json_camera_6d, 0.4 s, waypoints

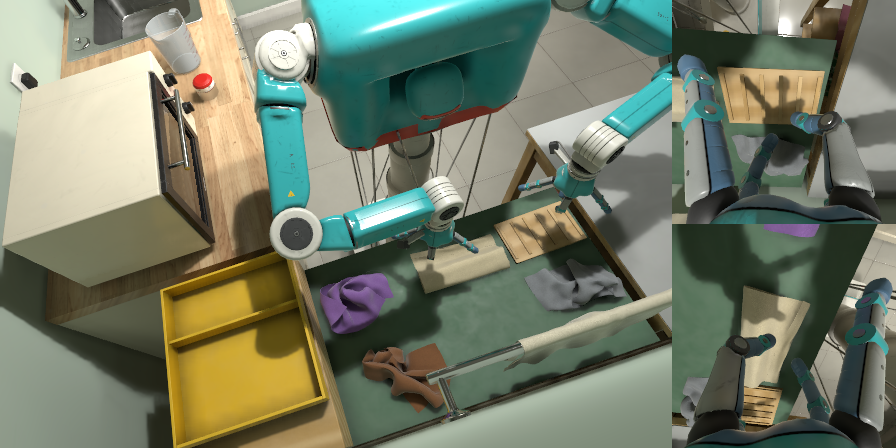R 235 50 971, 14 46 88, 26 -87 41, 29, tips 0 -21 124, 94 0 111, 0 21 124, -95 0 109. L 539 -56 963, 14 46 88, 41 -83 37, 24, tips 0 19 123, 93 0 112, 0 -19 123, -96 0 109. Base. Camera 1773, -14 -46 -88
{"right": {"position": [0.235, 0.050, 0.971], "rotation": [-0.954, -0.170, 0.245, 0.262, -0.872, 0.414], "gripper": 0.029, "thumb": [0.000, -0.021, 0.124], "index": [0.094, 0.000, 0.111], "middle": [0.000, 0.021, 0.124], "ring": [-0.095, 0.000, 0.109]}, "left": {"position": [0.539, -0.056, 0.963], "rotation": [-0.899, -0.308, 0.310, 0.413, -0.832, 0.370], "gripper": 0.024, "thumb": [0.000, 0.019, 0.123], "index": [0.093, 0.000, 0.112], "middle": [0.000, -0.019, 0.123], "ring": [-0.096, 0.000, 0.109]}, "base": [0.000, 0.000, 0.000]}

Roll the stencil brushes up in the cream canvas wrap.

{"right": {"position": [0.234, 0.051, 0.971], "rotation": [-0.955, -0.170, 0.245, 0.261, -0.872, 0.414], "gripper": 0.126, "thumb": [0.000, -0.072, 0.124], "index": [0.073, 0.000, 0.123], "middle": [0.000, 0.073, 0.124], "ring": [-0.073, 0.000, 0.123]}, "left": {"position": [0.539, -0.056, 0.963], "rotation": [-0.900, -0.308, 0.310, 0.412, -0.832, 0.370], "gripper": 0.025, "thumb": [0.000, 0.020, 0.123], "index": [0.096, 0.000, 0.108], "middle": [0.000, -0.019, 0.123], "ring": [-0.096, 0.000, 0.109]}, "base": [0.000, 0.000, 0.001]}
